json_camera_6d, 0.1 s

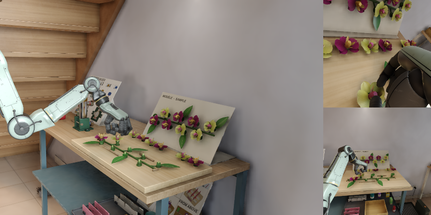R -203 133 1417, -5 98 19, 97 9 -24, 9, tips 22 36 129, 23 77 131, 8 52 88, -13 48 79. Camera 481, 5 -98 -19
{"arm": {"position": [-0.203, 0.133, 1.417], "rotation": [0.252, -0.175, 0.952, 0.967, 0.094, -0.238], "gripper": 0.009, "thumb": [0.022, 0.036, 0.129], "index": [0.023, 0.077, 0.131], "middle": [0.008, 0.052, 0.088], "ring": [-0.013, 0.048, 0.079]}}

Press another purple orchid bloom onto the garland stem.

{"arm": {"position": [-0.200, 0.118, 1.417], "rotation": [0.251, -0.175, 0.952, 0.967, 0.094, -0.237], "gripper": 0.010, "thumb": [0.022, 0.035, 0.129], "index": [0.023, 0.078, 0.131], "middle": [0.008, 0.052, 0.090], "ring": [-0.013, 0.048, 0.080]}}
